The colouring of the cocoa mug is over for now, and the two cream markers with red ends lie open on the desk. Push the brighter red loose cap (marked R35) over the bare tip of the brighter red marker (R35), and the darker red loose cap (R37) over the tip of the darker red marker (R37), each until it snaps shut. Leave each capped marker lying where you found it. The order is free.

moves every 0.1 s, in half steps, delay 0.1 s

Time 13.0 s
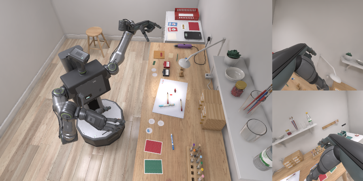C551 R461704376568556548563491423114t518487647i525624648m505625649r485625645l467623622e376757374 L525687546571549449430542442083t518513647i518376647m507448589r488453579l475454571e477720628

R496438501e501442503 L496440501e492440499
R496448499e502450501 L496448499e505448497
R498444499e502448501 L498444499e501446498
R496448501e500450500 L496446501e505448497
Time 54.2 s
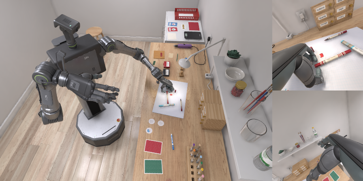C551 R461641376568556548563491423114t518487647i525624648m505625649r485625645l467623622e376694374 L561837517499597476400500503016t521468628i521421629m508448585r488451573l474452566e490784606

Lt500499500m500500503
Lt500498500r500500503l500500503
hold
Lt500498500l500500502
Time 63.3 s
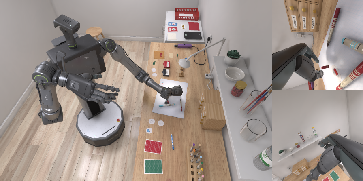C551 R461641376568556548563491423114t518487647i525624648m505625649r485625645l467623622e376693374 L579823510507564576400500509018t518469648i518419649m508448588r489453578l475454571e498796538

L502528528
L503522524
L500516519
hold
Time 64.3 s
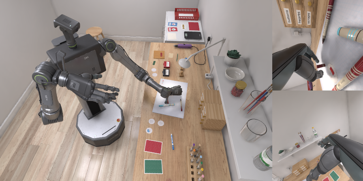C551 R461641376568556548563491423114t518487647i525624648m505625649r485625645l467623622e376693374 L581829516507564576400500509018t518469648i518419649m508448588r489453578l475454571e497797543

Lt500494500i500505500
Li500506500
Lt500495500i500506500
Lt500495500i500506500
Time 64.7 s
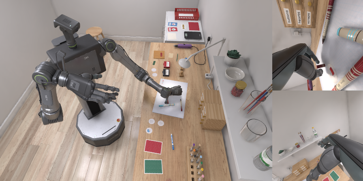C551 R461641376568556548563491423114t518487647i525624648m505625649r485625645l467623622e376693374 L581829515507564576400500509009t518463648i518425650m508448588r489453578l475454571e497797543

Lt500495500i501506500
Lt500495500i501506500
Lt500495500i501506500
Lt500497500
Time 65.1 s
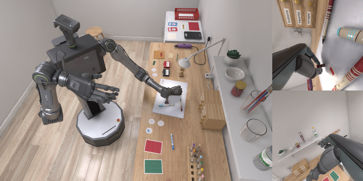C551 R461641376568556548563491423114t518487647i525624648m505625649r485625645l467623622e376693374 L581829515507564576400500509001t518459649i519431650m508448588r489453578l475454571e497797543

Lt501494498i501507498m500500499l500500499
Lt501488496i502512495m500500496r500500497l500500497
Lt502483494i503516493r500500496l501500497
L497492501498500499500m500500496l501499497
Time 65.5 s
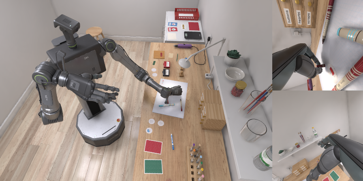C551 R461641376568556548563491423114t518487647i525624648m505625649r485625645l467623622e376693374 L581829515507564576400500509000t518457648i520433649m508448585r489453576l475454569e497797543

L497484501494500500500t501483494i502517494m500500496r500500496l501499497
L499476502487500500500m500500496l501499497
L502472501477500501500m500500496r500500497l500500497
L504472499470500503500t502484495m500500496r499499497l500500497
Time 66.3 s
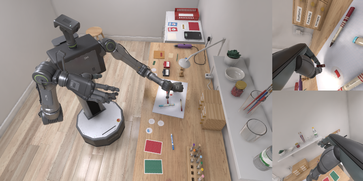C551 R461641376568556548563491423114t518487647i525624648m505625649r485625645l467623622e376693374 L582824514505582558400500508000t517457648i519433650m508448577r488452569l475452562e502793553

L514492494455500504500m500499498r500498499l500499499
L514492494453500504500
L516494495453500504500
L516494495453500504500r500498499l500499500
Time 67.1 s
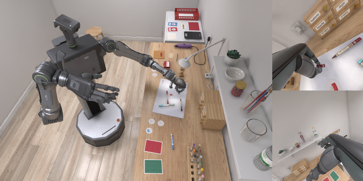C551 R461641376568556548563491423114t518487647i525624648m505625649r485625645l467623622e376693374 L588824509500600505400500509000t517457648i519433650m508447575r488449567l474450561e510780579

L514502496451500503500
L512506495451500503500
L512510495453500504500
L508514496457500503500
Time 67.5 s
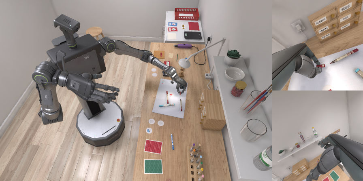C551 R461641376568556548563491423114t518487647i525624648m505625649r485625645l467623622e376693374 L591825507497597476400499509000t517457648i519433650m508447575r488449567l474450561e509776589

L505516497464500501500
L501514498475500500500
hold
hold
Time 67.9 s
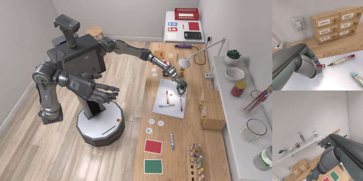C551 R461641376568556548563491423114t518487647i525624648m505625649r485625645l467623622e376693374 L591828506496592461400500510000t517457648i519433650m508447575r488449567l474450561e507776592

hold
L497498501498500499500
hold
hold
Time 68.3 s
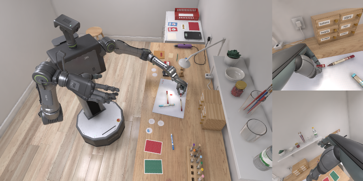C551 R461641376568556548563491423114t518487647i525624648m505625649r485625645l467623622e376694374 L591828505496591460400500510000t517457648i519433650m508447575r488449567l474450561e507776593

L495504496503492497500t503483495
L492512491506486496500
L492516487504486495500
L496514486499492497500
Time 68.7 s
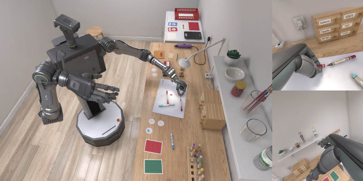C551 R461641376568556548563491423114t518487647i525624648m505625649r485625645l467623622e376693374 L591830504500592461400501504000t518457648i519433650m508447575r488449567l474450561e506779591

L496510486494496498500
L498504487
L497500484494500500500
L496498480
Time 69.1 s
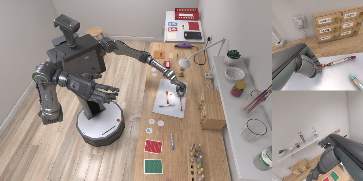C551 R461641376568556548563491423114t518487647i525624648m505625649r485625645l467623622e376693374 L591831502501591459400502502000t518457648i519433650m508447575r488449567l474450561e505781589

L496498480
L495496482
L496494486507500498500
L495490488518500497500
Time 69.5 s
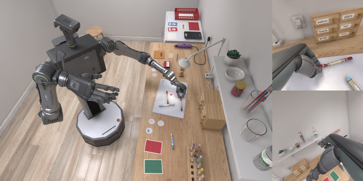C551 R461641376568556548563491423114t518487647i525624648m505625649r485625645l467623622e376693374 L591832499501591458400502502000t518457648i519433650m508447575r488449567l474450561e505782586

L496484486530500497500
L497480484539500496500
L497476482545500496500
L497470482549500497500
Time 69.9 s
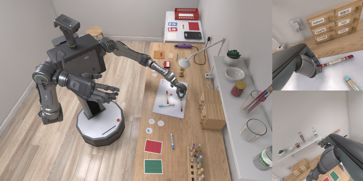C551 R461641376568556548563491423114t518487647i525624648m505625649r485625645l467623622e376693374 L591829497503597477400504503000t518457648i519433650m508447575r488449567l474450561e507784577

L496462480549500497500
L495452477547500496500
L494448473545500496500
L495446471545500496500
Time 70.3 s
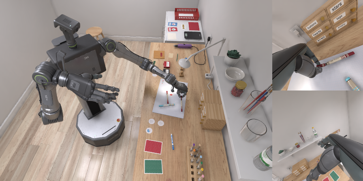C551 R461641376568556548563491423114t518487647i525624648m505625649r485625645l467623622e376693374 L590823495505600505400505504000t518457648i519433650m508447575r488449567l474450561e509785562

L495448469547500496500
L495450465547500496500
L493454462547500496500
L493456458545500496500
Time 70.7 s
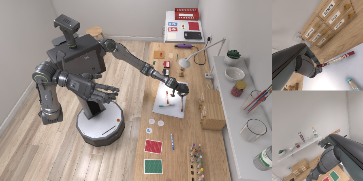C551 R461641376568556548563491423114t518487647i525624648m505625649r485625645l467623622e376693374 L590815490508595531400506506000t518457648i519433650m508447575r488449567l474450561e510785543

L493458456545498496500
L492460453545498496500
L491462451545500496500
L490464446544500495500
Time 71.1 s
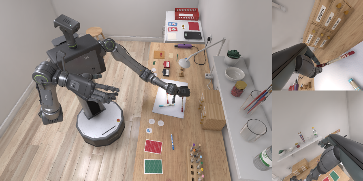C551 R461641376568556548563491423114t518487647i525624648m505625649r485625645l467623622e376693374 L590808484509585552400507506000t518457648i519433650m508447575r488449567l474450561e509784528

L490462440541500496500
L492462434537500497500
L491466430530502497500
L490470427524502497500
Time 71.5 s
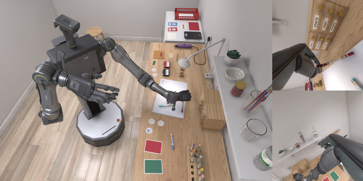C551 R461641376568556548563491423114t518487647i525624648m505625649r485625645l467623622e376693374 L588801473510569571401507508000t518457648i519433650m508447575r488449567l474450561e505777505

L490476427518502497500
L491482430513500498500
L493488451
hold
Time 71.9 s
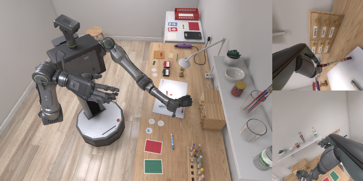C551 R461641376568556548563491423114t518487647i525624648m505625649r485625645l467623622e376693374 L587798461511562577401507508000t518457648i519433650m508447575r488449567l474450561e503768491

hold
hold
hold
hold
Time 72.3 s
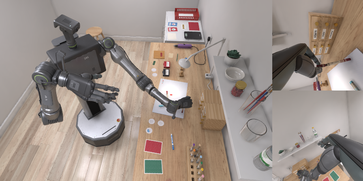C551 R461641376568556548563491423114t518487647i525624648m505625649r485625645l467623622e376693374 L587798461511562577401507509000t518457648i519433650m508447575r488449567l474450561e502767490

hold
L499496504497502501500
L503496505
L503500505497500501500
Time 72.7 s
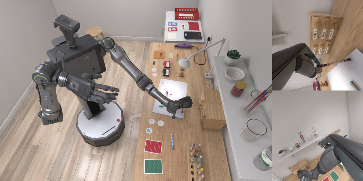C551 R461641376568556548563491423114t518487647i525624648m505625649r485625645l467623622e376693374 L587798461511563577401506509000t518457648i519433650m508447575r488449567l474450561e503768491

L501502503
L497506497
L496508494
L495508490
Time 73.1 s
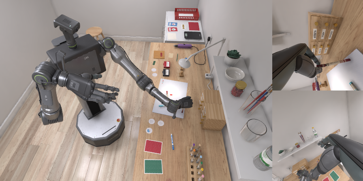C551 R461641376568556548563491423114t518487647i525624648m505625649r485625645l467623622e376693374 L588799460511563577401506509000t518457648i519433650m508447575r488449567l474450561e503767490

L495508488
L495508488
L497508491
L496506494
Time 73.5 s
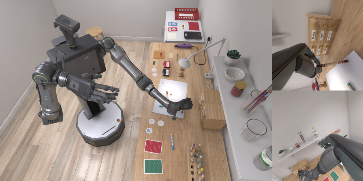C551 R460641376568556548563491423114t518487647i525624648m505625649r485625645l467623622e376693374 L588801458511563577401506509000t518457648i519433650m508447575r488449567l474450561e502765487

L496506499
hold
hold
L496496505
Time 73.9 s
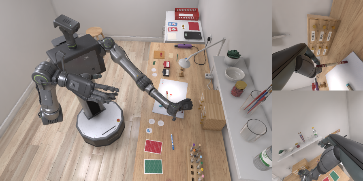C551 R460641376568556548563491423114t518487647i525624648m505625649r485625645l467623622e376693374 L588801457511563577401507509000t517457648i519433650m508447575r488449567l474450561e502764487

L496488505
L496486505
hold
hold
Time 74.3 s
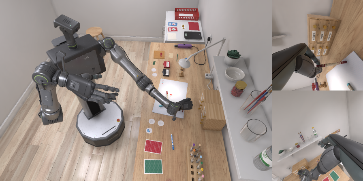C551 R461641376568556548563491423114t518487647i525624648m505625649r485625645l467623622e376693374 L588800458511563577401506509000t518457648i519433650m508447575r488449567l474450561e502765487

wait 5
L497496503
hold
hold
L498496520487500502500
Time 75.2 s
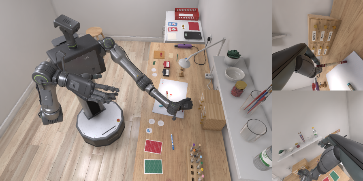C551 R461641376568556548563491423114t518487647i525624648m505625649r485625645l467623622e376693374 L587800458511563577401506509000t518457648i519433650m508447575r488449567l474450561e502765487

L499494535473500504500
L501494551463500505500
L502496559458500505500
L501500568455500504500
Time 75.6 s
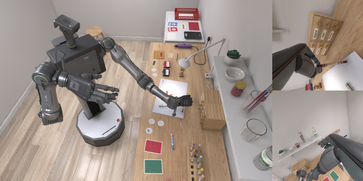C551 R461641376568556548563491423114t518487647i525624648m505625649r485625645l467623622e376693374 L588800464509577564400505508000t518457648i519433650m508447575r488449567l474450561e506773500

L503506570453500504500
L502510572450500505500
L501516570450500505500
L501520570450500505500
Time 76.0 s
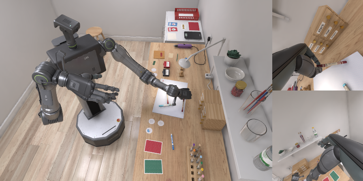C551 R461641376568556548563491423114t518487647i525624648m505625649r485625645l467623622e376693374 L589802473508590543400506507000t518457648i519433650m508447575r488449567l474450561e510779517

L499524567450500505500
L501528563450500505500
L501532561449500507500
L501536557449500507500
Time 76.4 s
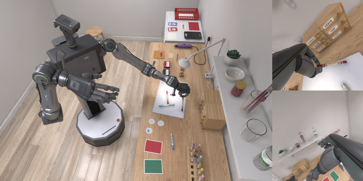C551 R461641376568556548563491423114t518487647i525624648m505625649r485625645l467623622e376693374 L589808484505599512400505506000t518457648i519433650m508447575r488449567l474450561e514781549

L500540552449498507500
L499542548450498505500
L500546544450500505500
L501550542448500504500
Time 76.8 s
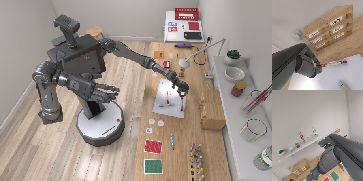C551 R461641376568556548563491423114t518487647i525624648m505625649r485625645l467623622e376693374 L590816491502599483400503505000t518457648i519433650m508447575r488449567l474450561e512780571

L500556538448500504500
L499560535448500504500
L499558529455500504500
L499550523461498502500
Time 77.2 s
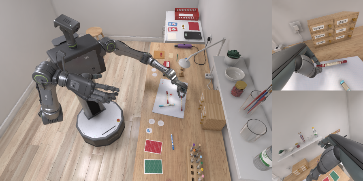C551 R461641376568556548563491423114t518487647i525624648m505625649r485625645l467623622e376693374 L590825495499591459400501505000t518457648i519433650m508447575r488449567l474450561e508780583

L499538516470498501500
L498528512479498500500
L498516506
hold
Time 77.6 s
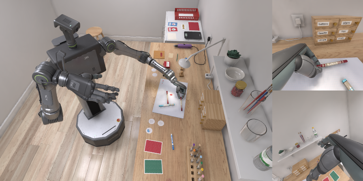C551 R461641376568556548563491423114t518487647i525624648m505625649r485625645l467623622e376693374 L590832497498583444400501504000t518457648i519433650m508447575r488449567l474450561e503782590

L497500501
hold
hold
hold
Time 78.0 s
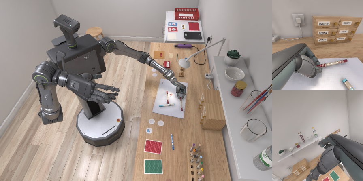C551 R461641376568556548563491423114t518487647i525624648m505625649r485625645l467623622e376693374 L590832497498582443400501504000t519457648i519433650m508447575r488449567l474450561e503782590

hold
hold
L498498499
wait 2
L498500499t501491497i502509497
Lt500499500i500501500
Lt500501500i500499500
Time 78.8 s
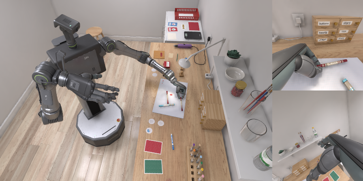C551 R461641376568556548563491423114t518487647i525624648m505625649r485625645l467623622e376693374 L590832497498582443400501504000t519457648i519433650m508447575r488449567l474450561e503782589

L496498499
Lt500502500i500500499
L496494499i500500499
L498486499t500506500i500496499
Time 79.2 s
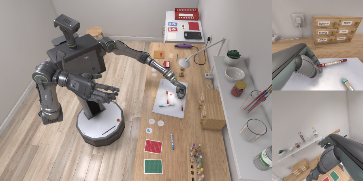C551 R461641376568556548563491423114t518487647i525624648m505625649r485625645l467623622e376694374 L590832497498582443400501504002t519458648i519430650m508447575r488449567l474450561e503782589

L497474503498500499500t499509500i499492500m500501506r500503503l501502503
L487452513493500496500t499510500i499489500m500501505r500502504l500501503
L476432524489500490500t499510500i499490500m499501509r500502508l500501505
L466418535484500484500t500509500i500490500m499500505r500501506l500501503
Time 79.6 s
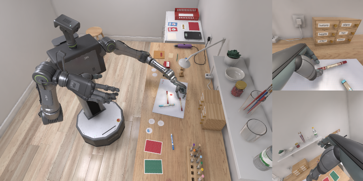C551 R461641376568556548563491423114t518487647i525624648m505625649r485625645l467623622e376693374 L590827498500581442400502503015t518468648i518421649m508448580r488451570l474451563e503779595

L460412540482500484500t500510500i500490500m500499505r500501503l502503504
L458422539482502484500t500509500i500491500m500500503r500500502l501502504
L462436534483502486500m500500503r500500502
L472460522489502490500m500501503
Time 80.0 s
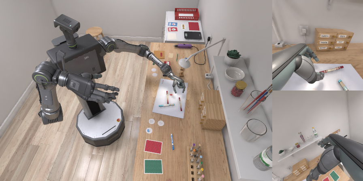C551 R461641376568556548563491423114t518487647i525624648m505625649r485625645l467623622e376693374 L584813504507575434401512503032t518479648i518410649m508448586r488452575l475454569e501769610

Lr500500502l500500502
Lr500500502
hold
hold
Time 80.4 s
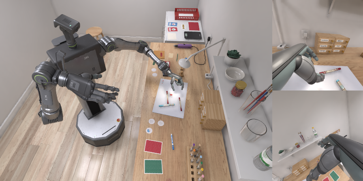C551 R461641376568556548563491423114t518487647i525624648m505625649r485625645l467623622e376694374 L582810506509572432401515503035t518481648i518408649m508448588r488452578l474454571e500767613

L497496501
hold
hold
L497496501
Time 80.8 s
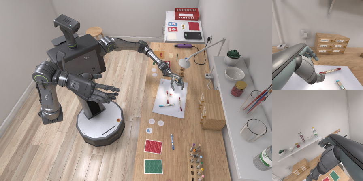C551 R461641376568556548563491423114t518487647i525624648m505625649r485625645l467623622e376694374 L582810506509572431401515503035t518481648i518408649m508448588r488452578l474454571e500767613

hold
hold
hold
hold
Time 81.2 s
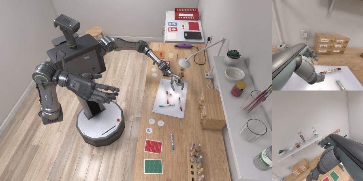C551 R461641376568556548563491423114t518487647i525624648m505625649r485625645l467623622e376694374 L582810506509572431401515503035t518481648i518408649m508448588r488452578l474454571e500767613

done
